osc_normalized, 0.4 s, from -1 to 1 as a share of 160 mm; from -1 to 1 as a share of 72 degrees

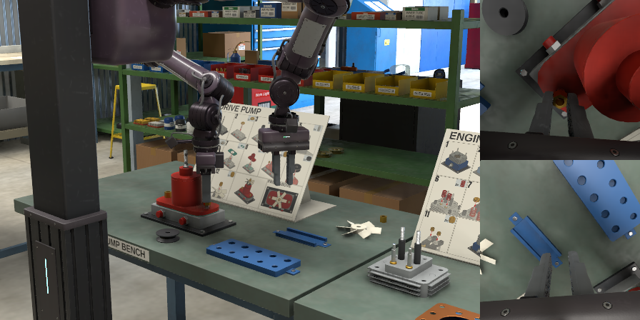R 286 -303 162, 0 0 -100, -83 56 1, 20. L 257 -75 84, 0 0 -100, 72 69 0, 16. Base. Camera -908 -1270 574, 71 66 -23, 68 -74 -1

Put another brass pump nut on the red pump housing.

[0.000, 0.000, 0.000, 0.000, 0.000, 0.000, 0.64, 0.001, 0.006, -0.040, 0.006, -0.001, 0.000, 0.78, 0.000, 0.000, 0.000]
